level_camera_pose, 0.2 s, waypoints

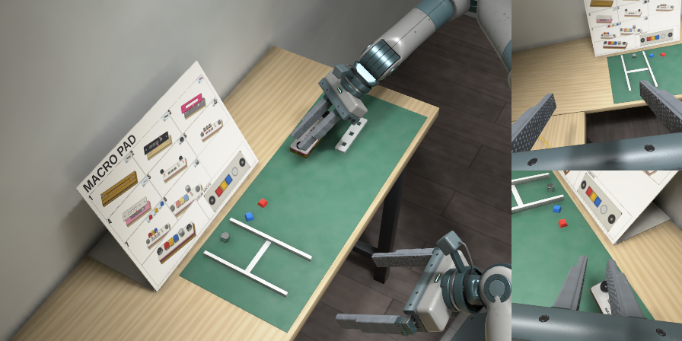R 50 1349 1227, -68 67 -28, -38 0 92, 29. L 131 1102 667, -72 58 37, 50 7 86, 128. Base. Camera 1423, -3 76 64, 100 4 0
R513837557432567472462500592029 L533776417428558537550507586128 B500500500

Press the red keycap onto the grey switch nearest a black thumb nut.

R508836548425566491488500599029
